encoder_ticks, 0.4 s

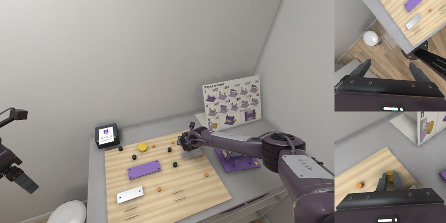R joints 56 40 -87 67 -29 -45 126, 647 -331 27, 55 -34 -76, -52 -85 1, 19. L joints 145 46 -139 111 -73 31 98, 453 271 351, 0 0 -100, -71 -70 1, 110. Torso joints 879. Base. Camera 138 -27 740, 73 -25 -64, -32 -95 0
2686,2504,1061,2811,1719,1533,3480,19,3696,2575,462,3312,1219,2397,3163,110,879,0,0,2048

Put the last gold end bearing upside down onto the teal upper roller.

2699,2504,1040,2814,1712,1537,3499,11,3697,2575,463,3312,1218,2398,3162,110,878,0,0,2048
